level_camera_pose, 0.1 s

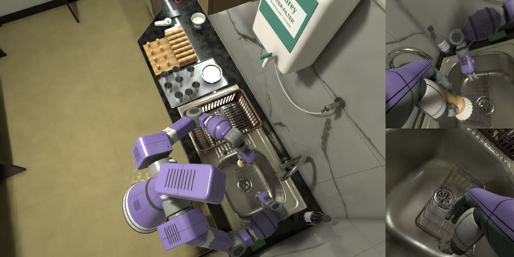R 384 1496 76, 9 98 -18, -38 20 90, 40, tips 15 19 124, 24 74 125, 6 75 125, -10 40 66. L 247 1240 277, 1 100 0, -82 1 57, 14, tips 15 -31 124, 23 -60 125, 6 -60 125, -10 -44 56. Base. Camera 2293, -2 94 35, 100 2 0
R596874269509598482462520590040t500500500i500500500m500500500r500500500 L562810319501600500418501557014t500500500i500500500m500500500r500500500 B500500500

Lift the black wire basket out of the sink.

R596877269509598481462521590034t500504500i500495500m500496500 L562810319501600500418501557000t502482494i498511496m500508496
